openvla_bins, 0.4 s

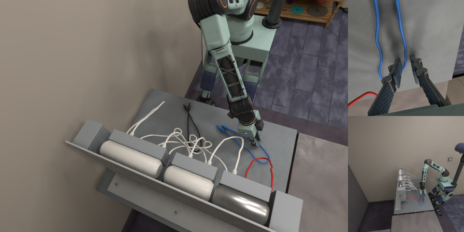R 372 112 939, 47 55 69, 42 -83 38, 22. Base. Camera 948, -14 -47 -87

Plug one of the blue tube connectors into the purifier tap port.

116 103 93 128 128 128 41 128 128 128
